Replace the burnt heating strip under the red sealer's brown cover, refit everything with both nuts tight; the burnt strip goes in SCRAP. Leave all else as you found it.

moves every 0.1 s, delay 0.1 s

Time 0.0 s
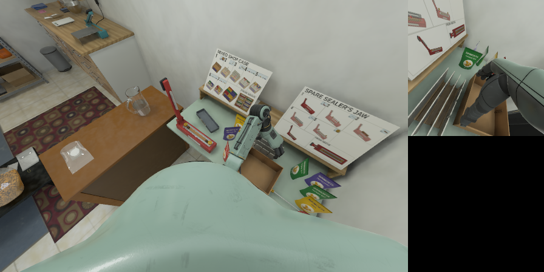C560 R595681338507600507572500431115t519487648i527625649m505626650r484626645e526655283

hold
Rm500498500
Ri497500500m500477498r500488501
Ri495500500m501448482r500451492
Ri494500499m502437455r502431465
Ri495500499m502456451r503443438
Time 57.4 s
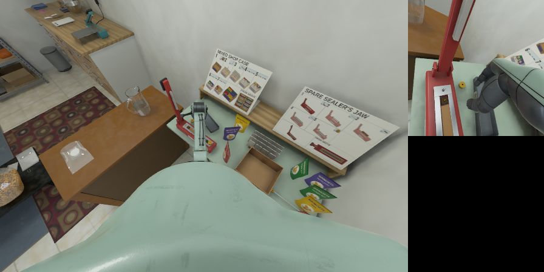C560 R487697397499600501492499600026t520525649i520587650m508552590r487549580e499659281

R519500467499518499500
R519501467499517499500
R519501467499517499500
R519501466499517500500
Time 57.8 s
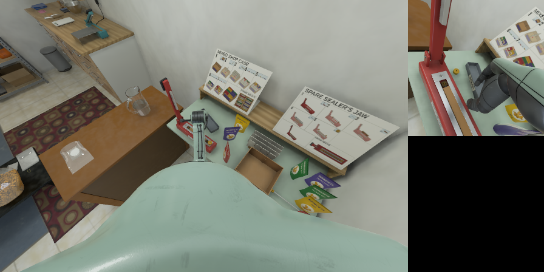C560 R496697382500600501520499598026t520525649i520587650m508552590r487549580e500664267

R520501466499517500500
R520501467499518499500
R519501467499518499500
R517502469499516500500
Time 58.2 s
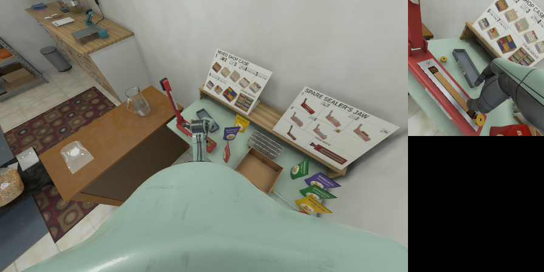C560 R505696367500600501545499589026t520525649i520587650m508552590r487549580e500666255

R516502472499514500500
R513501478499512499500
R510501483498509499500
R505501491
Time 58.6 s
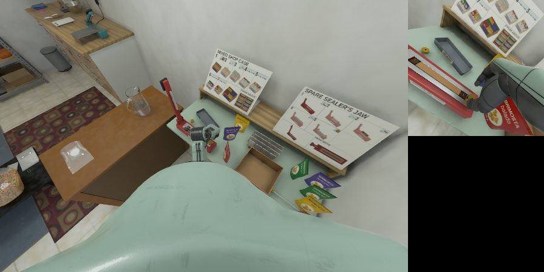C560 R511697356500600501563499578026t520525649i520587650m508552590r487549580e501667247

R502501498499501500500
hold
hold
R499507500
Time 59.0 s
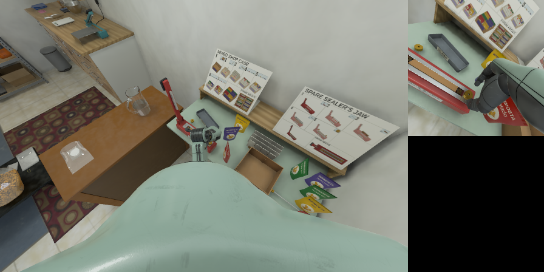C560 R512697355500600500564500576026t520525649i520587650m508552590r487549580e501667247

R499513501
R499513501
R500510500
R500509500
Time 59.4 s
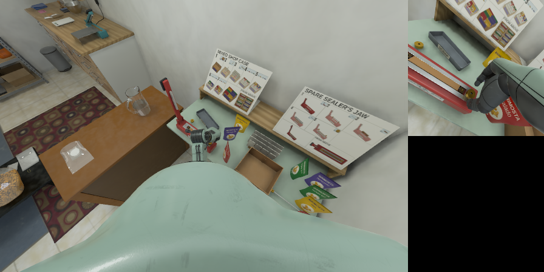C560 R512702355500600500564500576026t520525649i520587650m508552590r487549580e501667246

R499508499
R495504494
R490501490
R488500495
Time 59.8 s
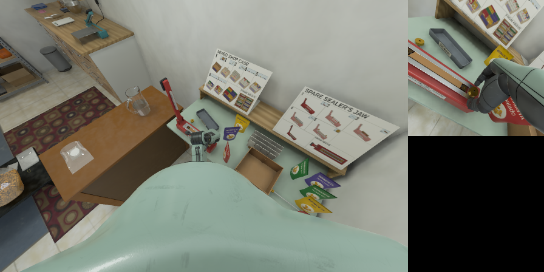C560 R510704353500600500564500576026t520525649i520588650m508552590r487549580e501667243

R488501501500500500500
R488501502i501493499
R488500499i501492499
R489500495i501491499
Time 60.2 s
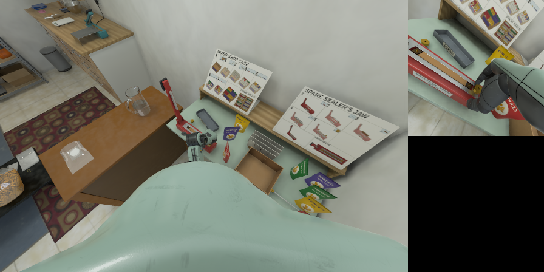C560 R505704353500600500565500576028t520525649i519592650m508552590r487549580e501667244

R492500491i500491499
R496500489i500491499
R501500488
R505501487
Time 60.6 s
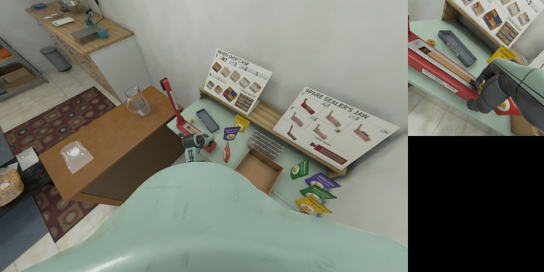C560 R502704350500600501564500577024t520525649i521585650m508552590r487549580e502667240

R509501487i498500500
R511500490i498503500
R513500493i498506501
R513501497i498508501
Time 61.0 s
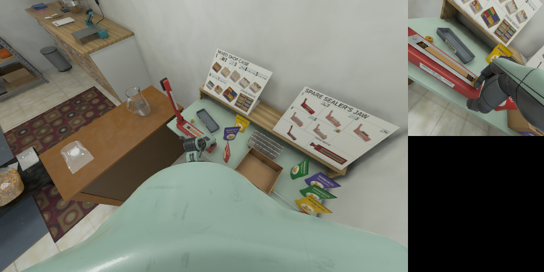C560 R506704346500600500564500577021t520525649i521579649m508552590r487549580e502667236

R513501501i497509501
R512501505i497511502
R509501509i497512502
R504501512i497512501
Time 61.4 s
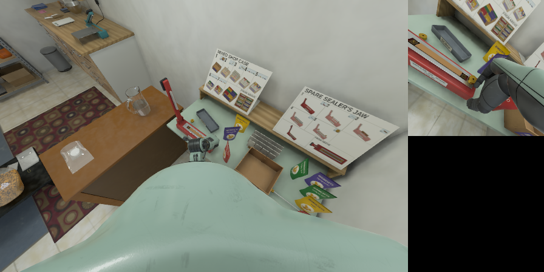C560 R510704346500600500564500576024t520525649i520583650m508552590r487549580e502667237

R500501514i498508500
R496500513
R494499511i499500500
R495499506i500496500
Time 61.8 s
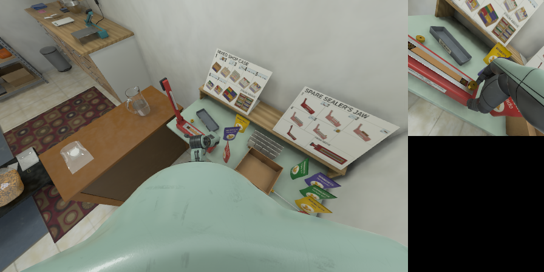C560 R510704351500600500565500576029t520525649i518594651m508552590r487549580e501667242

Ri500494499
R500500500i501493499
Ri501493499
R499500500i501492499
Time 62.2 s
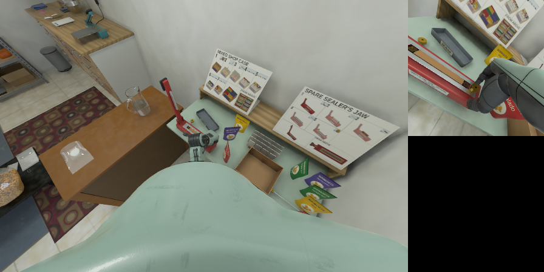C560 R509704352500600500565500576028t520525649i519592650m508552590r487549580e501667242

R494500502i501492499
R489500504i501491499
R487500502i501490499
R488500498i501489499
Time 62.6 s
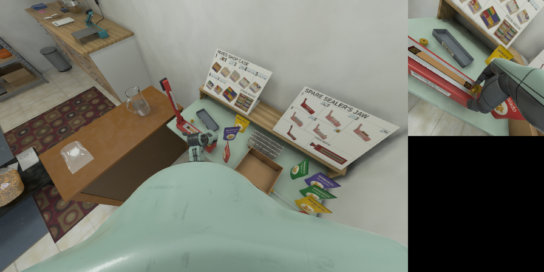C560 R506704353500600500565500576028t520525649i519592650m508552590r487549580e501667244

R490500494i501489499
R493500491i501490499
R497500488
R500500487
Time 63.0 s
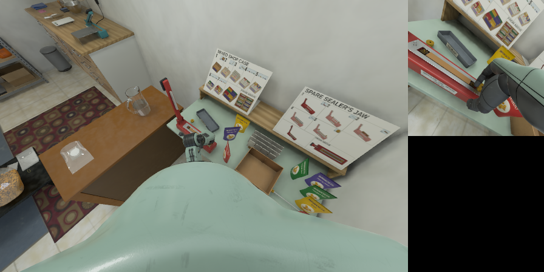C560 R503704351500600500564500577023t520525649i521582649m508552590r487549580e501667242

R504501487i499500500
R508501488i499502500
R510500491i498504501
R512500494i498507501
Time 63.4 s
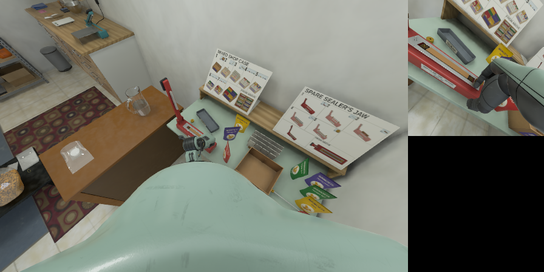C560 R504704346500600500564500577021t520525649i521578649m508552590r487549580e502667237

R513501497i498509501
R513501501i498510501
R512501505i498512501
R509501509i497513502
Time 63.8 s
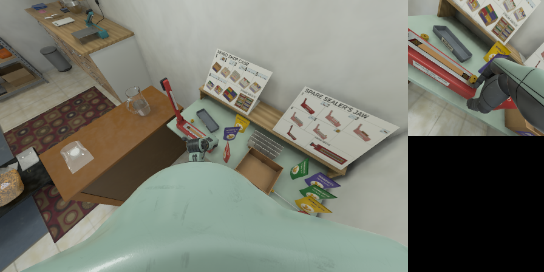C560 R509704345500600500564500577022t520525649i520580649m508552590r487549580e502667236

R504501512i498513501
R500500514i498508501
R496499513i499503500
R493500511i500498500
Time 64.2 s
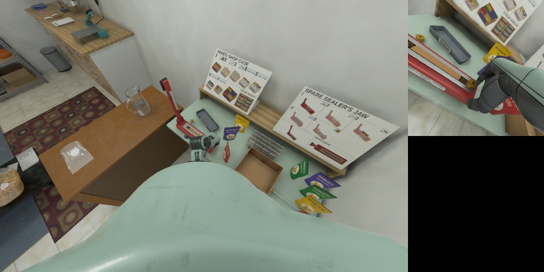C560 R511704350500600500565500576029t520525649i518594651m508552590r487549580e501667241

R491500508i501494499
R489500506i501493499
R488500502i501492499
R488500499i501491499
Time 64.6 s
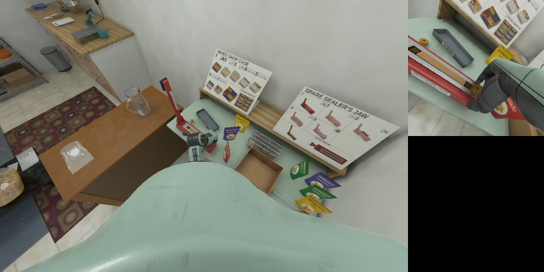C560 R506704353500600500565500576029t520525649i519593650m508552590r487549580e501667244

R490500495i501491499
R492500491i501491499
R496500488i501491500
R501500487
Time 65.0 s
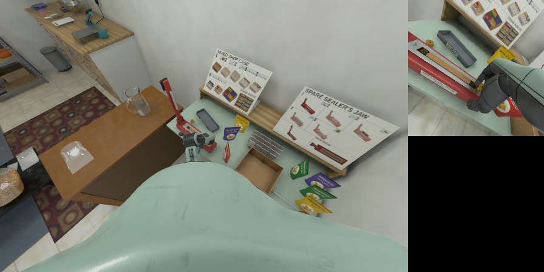C560 R503704351500600500564500577025t520525649i520586650m508552590r487549580e501667242

R505500487i499496500
R508501487i498500500
R511501490i498504500
R513501493i498506500
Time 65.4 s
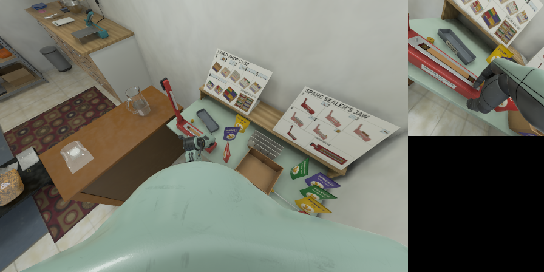C560 R504704346500600500564500577021t520525649i521578649m508552590r487549580e502667237

R514501497i498509501
R514501500i497511501
R512501505i497513501
R509501509i497515501
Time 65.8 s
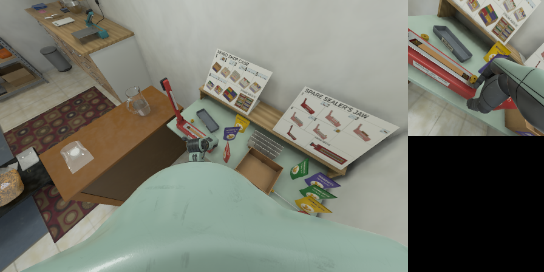C560 R509704345500600500564500577021t520525649i520579649m508552590r487549580e502667236

R504501512i497514501
R500500514i498509501
R496500513
R493500510i500497500
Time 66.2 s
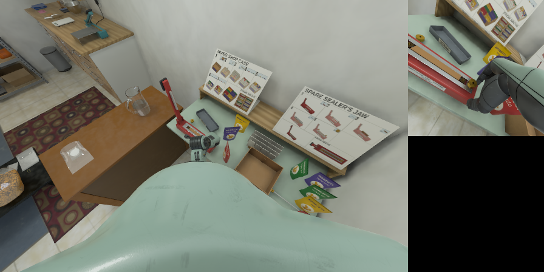C560 R511704350500600500565500576029t520525649i518595650m508552590r487549580e501667241

R491499507i501493500
R490499506i501492500
R488500503i501491499
R488500499i501491499
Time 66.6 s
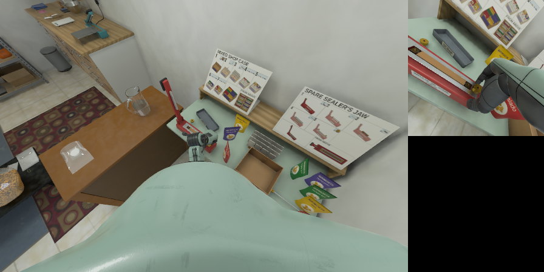C560 R506704353500600500565500576028t520525649i519593651m508552590r487549580e501667244

R490500494i501491499
R493500491
R497501488i501492499
R501501487
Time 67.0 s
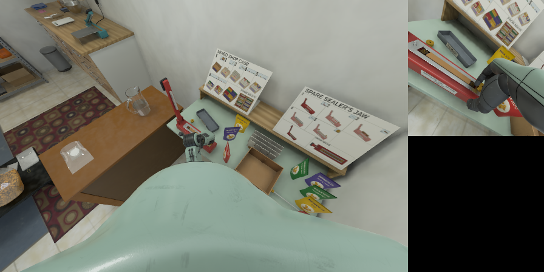C560 R503704351500600500564500577025t520525649i520586650m508552590r487549580e501667242

R505501487i499496499
R508500487i498500500
R512500489i497504501
R514501493i497506501
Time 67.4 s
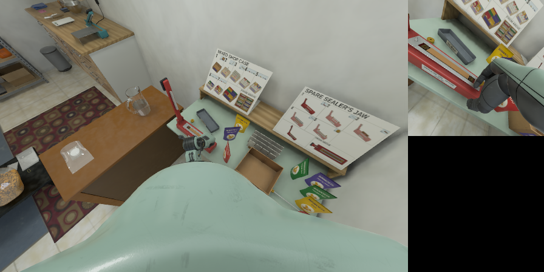C560 R504704346500600500564500577021t520525649i521579649m508552590r487549580e502667237

R514502497i497509501
R513502500i497512501
R512502505i497514502
R509501509i497514502
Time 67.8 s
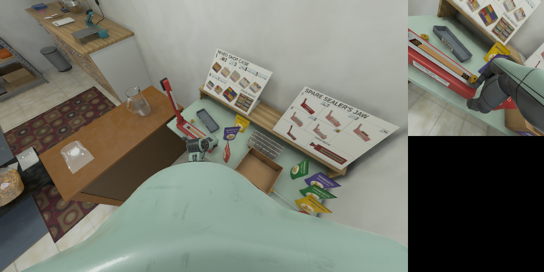C560 R509704345500600500564500577022t520525649i520581649m508552590r487549580e502667236

R504500512i498510501
R500500512
R496500511i499500500
R494500509i500496500
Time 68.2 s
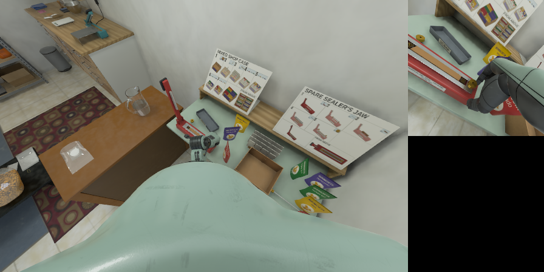C560 R511704350500600500565500576029t520525649i518594651m508552590r487549580e501667241

R496500505i501494499
Ri501493499
Ri501493499
Ri501492499
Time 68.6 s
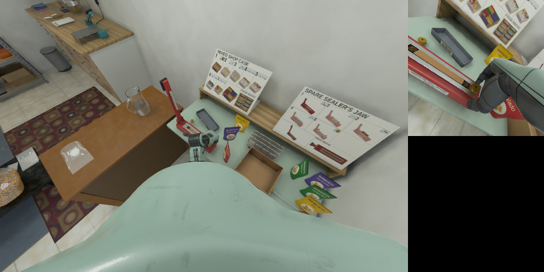C560 R509704352500600500565500576028t520525649i519592650m508552590r487549580e501667242

R499500500i501492499
R494500502i501491499
R489500503i501490499
R488500501
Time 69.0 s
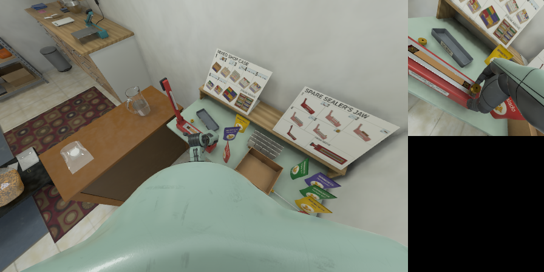C560 R508704353500600500564500576028t520525649i519591650m508552590r487549580e501667244

R489501497i501490499
R491501494
R494501491
R497500490i499499500
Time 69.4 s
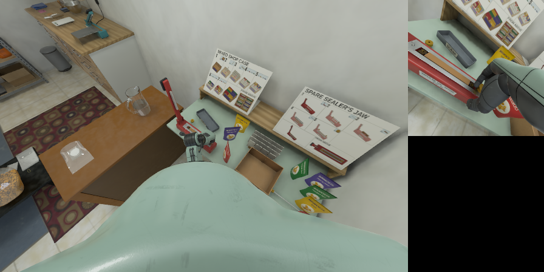C560 R503704352500600500564500577023t520525649i521581649m508552590r487549580e501667243

R500500489i499501500
R504500488i499503500
R507500489i499505501
R511501491i498507501
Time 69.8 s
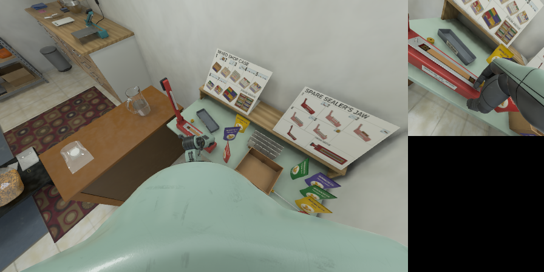C560 R504704347500600500564500577021t520525649i521579649m508552590r487549580e502667238

R513501494i498509501
R514501498i497511501
R513501502i498512501
R510502506i497513501
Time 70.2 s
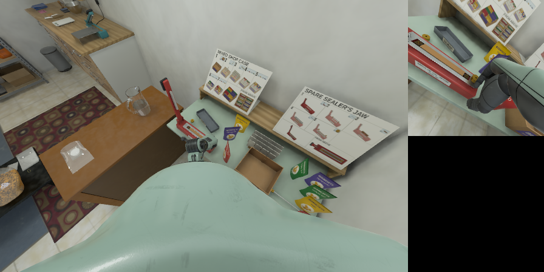C560 R508704345500600500564500576023t520525649i520581649m508552590r487549580e502667236

R508501509i498510501
R504500511
R500499511i500499500
R496499511i501495500
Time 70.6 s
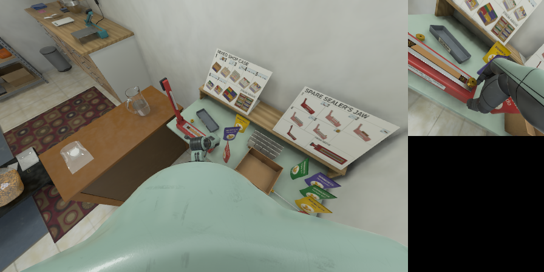C560 R511704348500600500564500576029t520525649i518594650m508552590r487549580e501667240

R493500510i501494500
R490500508i501493500
R488500506i501492499
R488500502i501491499
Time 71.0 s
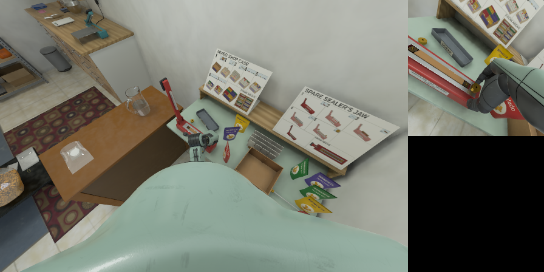C560 R508704353500600500565500576028t520525649i519592651m508552590r487549580e501667244

R489500498i501492499
R491501494i500492499
R494501491
R497500489i499498499
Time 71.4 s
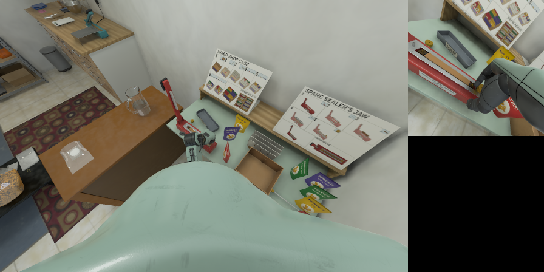C560 R503704352500600500564500577024t520525649i520583650m508552590r487549580e501667243

R500500488i499501500
R504500488i499503500
R508500489i498505501
R511501491i498506501
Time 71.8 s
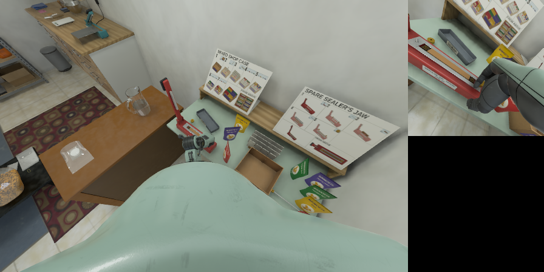C560 R503704347500600500564500577022t520525649i521581649m508552590r487549580e502667238

R513502493i498508501
R514502497i498511502
R514502502i498512502
R511501506i498513501
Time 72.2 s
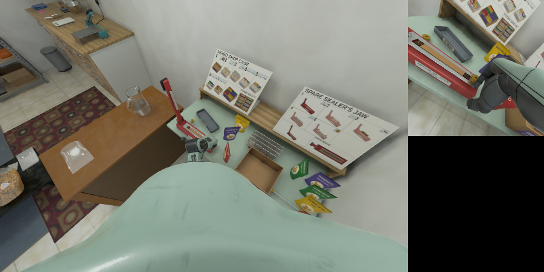C560 R508704345500600500564500577023t520525649i520582649m508552590r487549580e502667236

R508501509i498509500
R503500511
R500499511i500499500
R497499510i500496500
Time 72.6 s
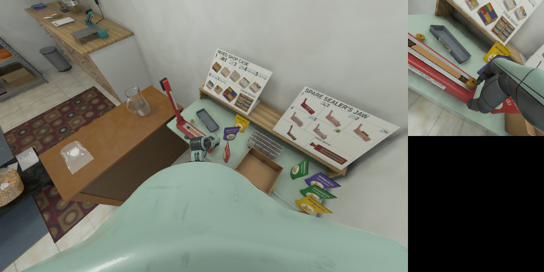C560 R511704349500600500564500576029t520525649i518594650m508552590r487549580e501667240

R495500511i501495500
R501500512i501494500
R507500512i501493500
R506500507i500496500
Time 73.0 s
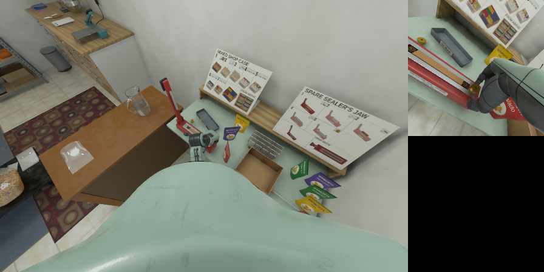C560 R511704354500600500564500576027t520525649i519589650m508552590r487549580e501667245

Ri500499500
hold
R500500500
Rt500502500i500496500
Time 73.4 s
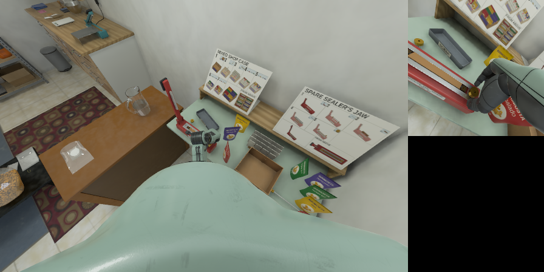C560 R512704355500600500564500576026t520525649i520587650m508552590r487549580e501667245

Rt500505500i501493500
Ri501493500
Rt500505500i501493500
Rt500504500i500493500
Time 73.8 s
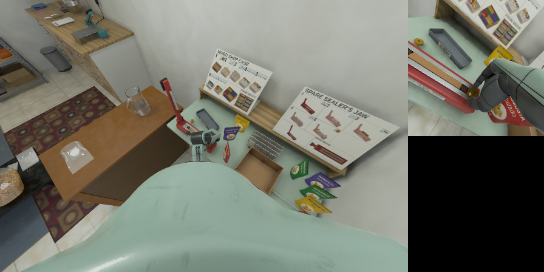C560 R512704355500600500564500576017t520530649i521579651m508552590r487549580e501667245

Rt499504500i500493500
Rt500505500i500498499
Rt500502500
Rt500504499i501492498m500500499r500500499
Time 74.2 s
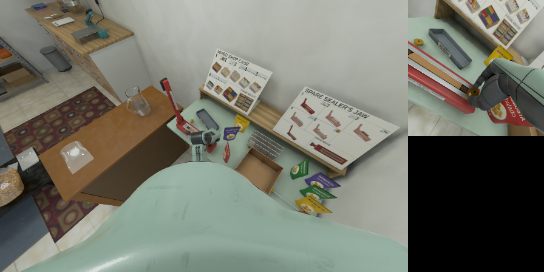C560 R512704355500600500564500576013t519533649i521577650m508552590r487549580e501667245

Rt501507498i502488498m500500497r500500497
Rt501510497i502485496m500500496r500500496
Ri502486496m500500496r500500496
Rm500500496r500500497
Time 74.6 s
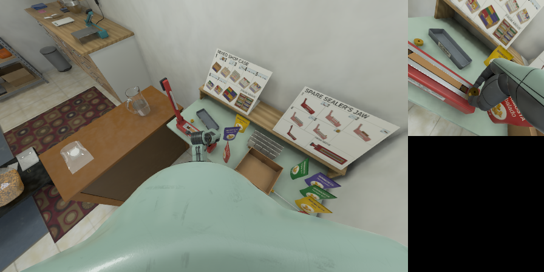C560 R512705355500600500564500576011t519534648i521575650m508552586r487549576e501667245

Rm500500496r500500497
Rm500500496r500500497
R499498499m500500496r500501497
R499497499m500500496r500501497
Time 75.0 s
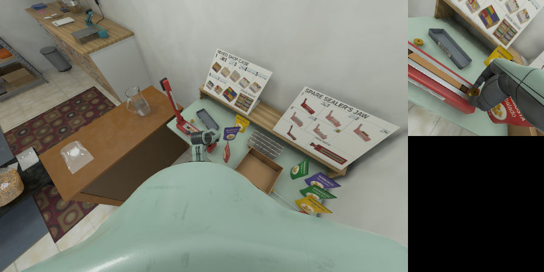C560 R512704355500600500565500576011t519534648i521575650m508553580r487549572e501667245

R499496499
R499495499m500501497r500501497
R499494500
R499493500
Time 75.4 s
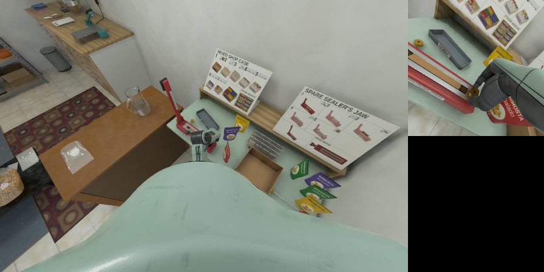C560 R512703355500600500565500576012t519534648i521575650m508554577r487550568e501667246

R500493500t502510498r500501499
R500494500
R500497500
R500499500i501489497
